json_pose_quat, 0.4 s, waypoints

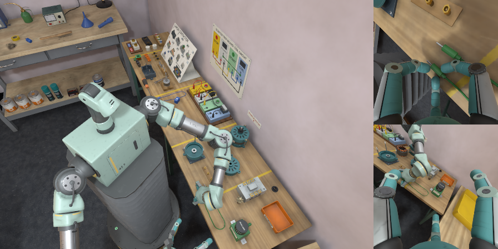R 503 -87 302, 15 93 -34, 97 -20 -11, 142, tips 0 -82 147, 71 41 147, -71 41 147. L 362 180 7, -47 27 -84, 79 55 -27, 24, tips 0 20 132, 17 -10 133, -18 -10 132. Base. Camera 600 -253 1220, -37 50 -78, 81 59 0
{"right": {"position": [0.503, -0.087, 0.302], "rotation": [0.398, -0.653, -0.494, -0.414], "gripper": 0.142, "thumb": [0.000, -0.082, 0.147], "index": [0.071, 0.041, 0.147], "middle": [-0.071, 0.041, 0.147]}, "left": {"position": [0.362, 0.180, 0.007], "rotation": [0.283, -0.476, -0.833, -0.001], "gripper": 0.024, "thumb": [0.000, 0.020, 0.132], "index": [0.017, -0.010, 0.133], "middle": [-0.018, -0.010, 0.132]}, "base": [0.000, 0.000, 0.000]}

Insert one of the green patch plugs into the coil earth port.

{"right": {"position": [0.503, -0.086, 0.302], "rotation": [0.397, -0.654, -0.494, -0.413]}, "left": {"position": [0.361, 0.181, 0.005], "rotation": [0.286, -0.478, -0.831, 0.002], "gripper": 0.011, "thumb": [0.000, 0.013, 0.133], "index": [0.011, -0.006, 0.133], "middle": [-0.011, -0.007, 0.133]}}
